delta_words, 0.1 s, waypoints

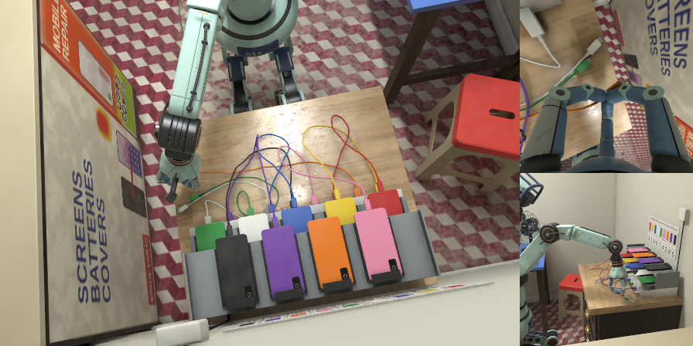R -273 1004 279, -24 97 -10, -76 -12 64, 1, tips 0 -9 132, 7 4 129, -6 5 133. Base. Camera 1054, -7 96 28, 100 7 0

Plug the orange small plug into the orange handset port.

R up 5 tipaway 0 close 1t500505497i498499499m506495495 B500501500
